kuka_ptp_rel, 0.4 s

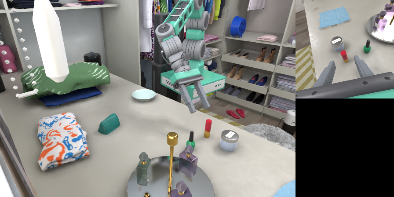R joints 65 -8 40 92 -42 22 -31, 463 -359 99, 72 -6 -69, -9 -100 -1, 55. Torso joints 537. Camera 911 -883 475, -74 49 -45, 56 83 -1

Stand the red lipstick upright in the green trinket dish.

PTP_REL {A1 -2.24, A2 2.09, A3 0.50, A4 -1.46, A5 2.16, A6 -1.47, A7 -0.13}
